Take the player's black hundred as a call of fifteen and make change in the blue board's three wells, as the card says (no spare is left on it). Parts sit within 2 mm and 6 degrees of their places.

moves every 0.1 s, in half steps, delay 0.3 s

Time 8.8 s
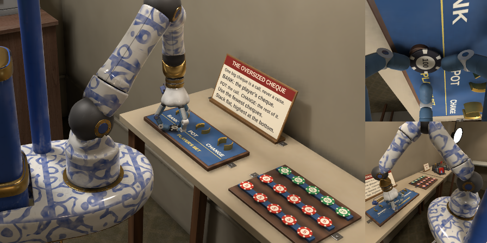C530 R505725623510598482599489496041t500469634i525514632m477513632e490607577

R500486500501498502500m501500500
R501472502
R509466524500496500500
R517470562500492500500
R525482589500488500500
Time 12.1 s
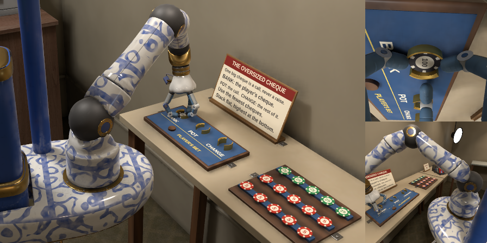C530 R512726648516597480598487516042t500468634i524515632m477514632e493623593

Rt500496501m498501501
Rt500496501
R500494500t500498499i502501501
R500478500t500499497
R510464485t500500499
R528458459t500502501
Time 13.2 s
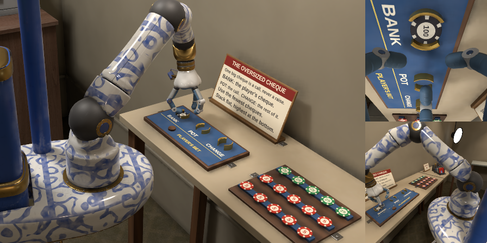C530 R518718641516597481598487516052t500466634i529518635m471517635e494615585

R566500401500512500500e523482440
R566500403500512500500
R566500403500514500500
R567500404501514502500
R565500405501514502500
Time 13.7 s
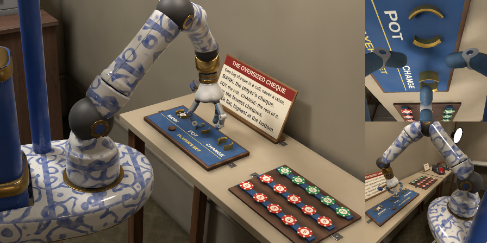C530 R534718616513597480599488507052t500466635i529518635m471517635e499608569

R566500403502514499500
R566500403502514499500
R564500403500514500500
R566500403500514500500e521510450
R563502407500512500500
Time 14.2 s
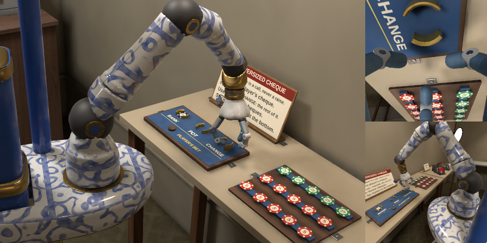C530 R551718591510597480599489494052t500466635i529518635m471517635e503606556

R560506410502512499500
R548510428502512499500
R533514449500510500500
R520516469500508500500
R509512487
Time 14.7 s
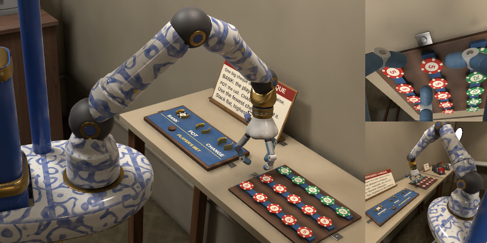C530 R568719566507598480598490482052t500466635i529518635m471517635e508609544

R501506498
R499502502
hold
hold
hold
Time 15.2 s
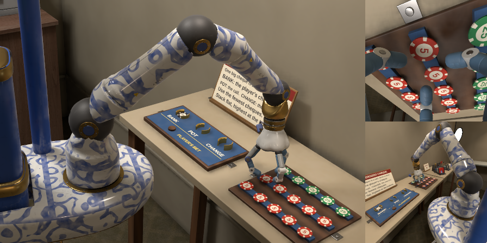C530 R573722558505598480597490477052t500466635i529518635m470517635e511612541

R500510500
R498522499
R498522499
R498516499
R500512500
R500508500
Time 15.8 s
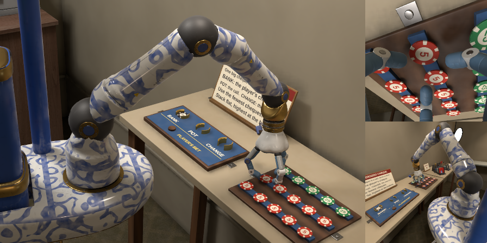C530 R572724558505598480597490477052t500466635i529518635m470517635e512613542

R500504500
hold
hold
hold
Rt500505497i496497497m504497497
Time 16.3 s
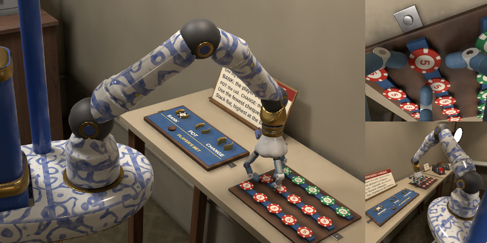C530 R572727558505598480597490477052t500466635i529518635m470517635e513614542

hold
Ri496497498
Ri497498499m503498499
Ri496497500m504498500
Rt500497502i499499500m501500500
Rt500498501i498499499m501499499
Rt500499501i499499499
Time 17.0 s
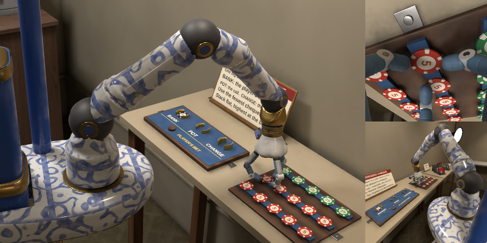C530 R572727558505598480597490477043t500470633i526515633m474515633e513614542

Rt500502498i498499499m502499499
Ri499499500
hold
R499496498
R500488500i499498500
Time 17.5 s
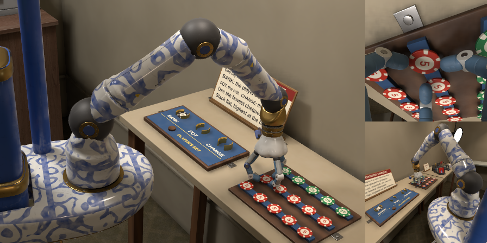C530 R572727558505598480597490477041t500468634i524514632m477513632e513614542

R500474500
R490462515i499498499
R473460539500498500500
R458466564500494500500
R448482581500490500500e477482529
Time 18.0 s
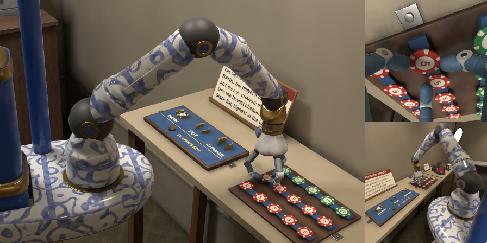C530 R572724558505598480597490477040t500469632i524514633m478513632e512612542

R441494591500486500500e483488534
R439500592500484500500
R439500594500482500500
R439500594501480502500
R439498594501480502500
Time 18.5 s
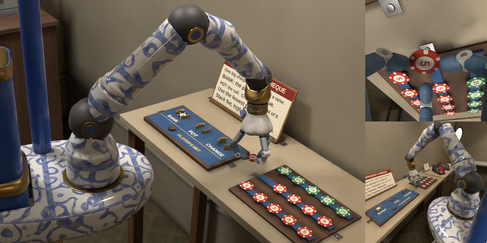C530 R561718575507598481598489483040t500469632i524514633m478513632e506607548

R439500592501480502500
R439500594500480500500
R439500594500480500500e491510542
R441500587500480500500
R448502581501482502500
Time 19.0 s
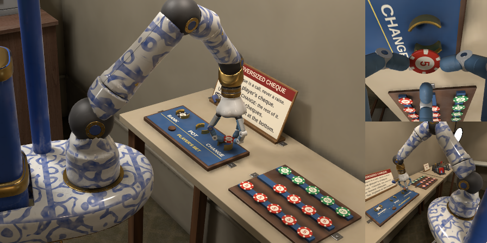C530 R546718599510598482599490501040t500469632i524513633m478513632e501606560

R457506568501484502500
R470510548502484499500
R483512528502486499500
R493510510
R499508502
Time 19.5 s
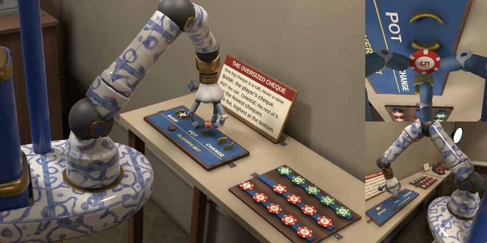C530 R532719622513598483598490517040t500469632i524513633m478513632e499610571

hold
R500500500
hold
hold
R499506498500506500500
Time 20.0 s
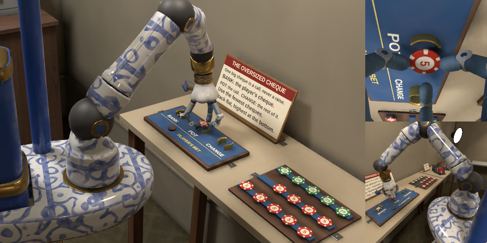C530 R530721625514598485597490523040t500469632i524513633m478513632e499611574

R499512498500510500500
R498518499500508500500
R500518500
R500516500
R500512500
R500508500
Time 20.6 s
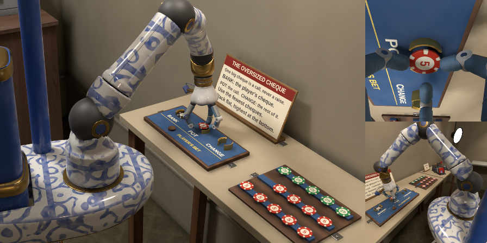C530 R529724625513598484598490519040t500469632i524513633m478513632e499612575

R500504500
R500502500
hold
hold
hold
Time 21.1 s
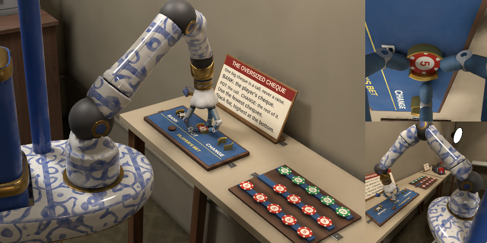C530 R529726625513598484598490518040t500469632i524513633m478513632e500613576

Ri500499500
Rt500500501i501500500
Rt500499501i501501500m499501500
Rt500498503i502501500m498501500
Rt500497504i503502500m496502500
Rt500497502i505503502m494504503
hold
Ri503502502m496502503
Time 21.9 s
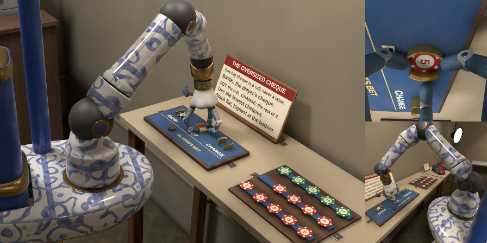C530 R529726625513598484598490518041t500468634i525514633m477513632e500613576

hold
R499498498t500498500
R499486498i501501501
R503472495t500499499
R511464472t500501500
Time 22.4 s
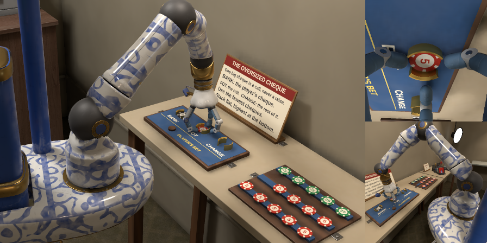C530 R529726625513598484598490518050t500467635i529517634m471517635e500613576

R522464444
R533476416500502500500t500500501e500468440
R538488400500504500500
R541498395498506501500
R541498395498506501500
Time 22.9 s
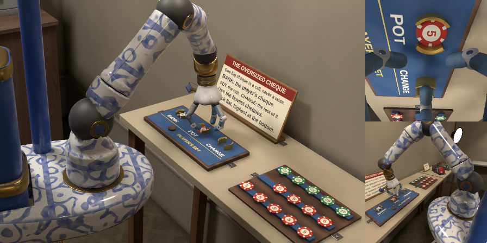C530 R532719617513598485598489518052t500466635i530517635m471517635e498608570

R541500395500506500500
R541500393500506500500
R541500393
R541500395498506499500
R541500393499506498500e502494449
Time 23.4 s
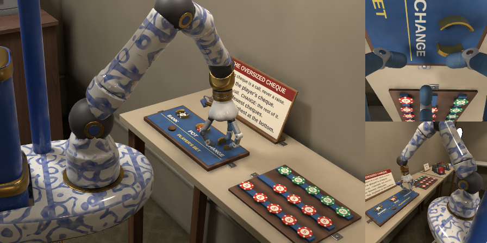C530 R543718590512598484599490514052t500466635i529517635m471517635e498602555

R541500395500506500500e506498446
R537508402500506500500e510504456
R532516414
R523520435498504499500
R517518456498504501500
